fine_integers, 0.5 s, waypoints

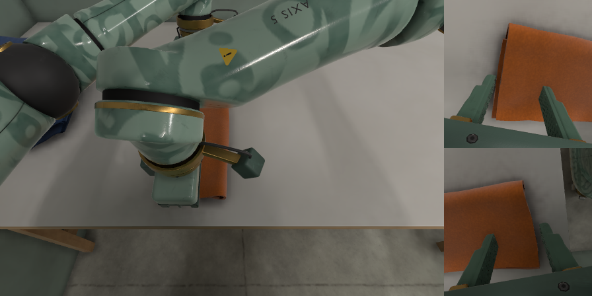R 390 51 848, 16 -1 -99, -99 1 -16, 52. L 632 51 848, -17 0 -99, -99 1 17, 55. Base. Head 0 54. Camera 236 0 1161, 58 0 -81, 0 -100 0
38990,5088,84764,-21281,21506,-1814,5205,63169,5065,84848,21228,-21453,-1825,5456,0,0,0,-14,9478

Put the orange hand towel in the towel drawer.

39590,5296,82725,-21194,21613,-1859,5205,63049,5069,82751,21118,-21537,-1822,5456,1,5,0,-15,9499
